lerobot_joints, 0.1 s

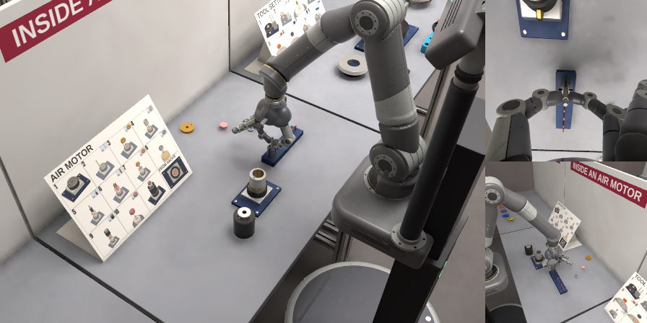R joints 9 16 5 127 -13 43 -14, 470 -30 82, 0 0 -100, 100 1 0, 6, tips 0 -17 158, 30 125 157, 0 13 161, -30 121 160. Torso joints 750. Base. Camera -190 1100 1311, 40 -58 -71, -82 -57 1
{"j1.pos": 8.6, "j2.pos": 15.5, "j3.pos": 4.8, "j4.pos": 127.3, "j5.pos": -13.3, "j6.pos": 43.1, "j7.pos": -14.0, "grip.pos": 4, "thumb_x.pos": 0.0, "thumb_y.pos": -16.8, "thumb_z.pos": 158.3, "index_x.pos": 30.3, "index_y.pos": 125.0, "index_z.pos": 156.8, "middle_x.pos": 0.0, "middle_y.pos": 13.0, "middle_z.pos": 160.9, "ring_x.pos": -30.3, "ring_y.pos": 120.9, "ring_z.pos": 160.4, "t1.pos": 750.4, "forward.pos": 0.0, "left.pos": 0.0, "turn_left.pos": 0.0}

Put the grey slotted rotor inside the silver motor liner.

{"j1.pos": 8.6, "j2.pos": 15.6, "j3.pos": 4.8, "j4.pos": 127.3, "j5.pos": -13.3, "j6.pos": 43.2, "j7.pos": -14.1, "grip.pos": 0, "thumb_x.pos": 0.0, "thumb_y.pos": -13.4, "thumb_z.pos": 155.3, "index_x.pos": 30.3, "index_y.pos": 120.9, "index_z.pos": 160.3, "middle_x.pos": 0.0, "middle_y.pos": 5.1, "middle_z.pos": 155.3, "ring_x.pos": -30.3, "ring_y.pos": 120.9, "ring_z.pos": 159.9, "t1.pos": 750.4, "forward.pos": 0.0, "left.pos": 0.0, "turn_left.pos": 0.0}
